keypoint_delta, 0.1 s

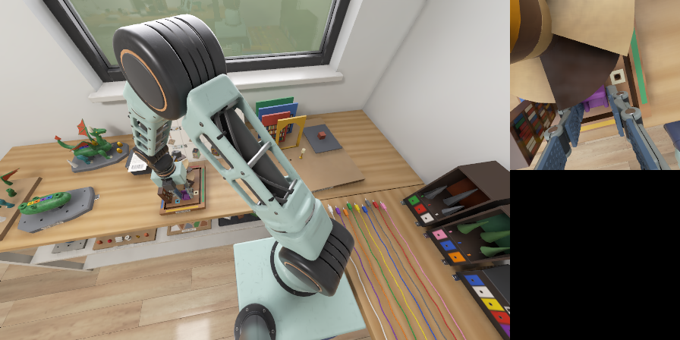R -295 644 325, 0 100 0, 99 0 16, 35. Base. Head -10 55. Camera 1480, 0 82 57, 100 0 0

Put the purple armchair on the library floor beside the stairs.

R500500500489501498511501502 B500500500
